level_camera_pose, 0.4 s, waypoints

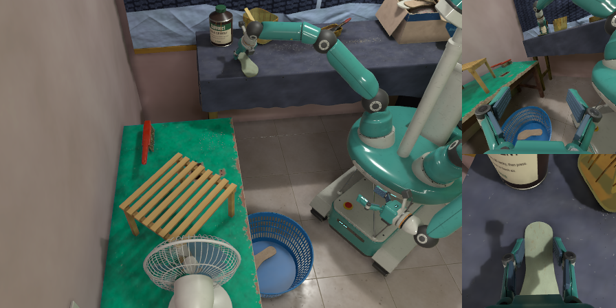R 42 982 1528, -21 83 52, 92 -1 39, 51. L 472 1070 784, -60 7 80, 78 27 56, 96. Camera 1752, -1 74 67, 100 1 0
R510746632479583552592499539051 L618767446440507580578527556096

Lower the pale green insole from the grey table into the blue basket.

R514735594465583543577500563047
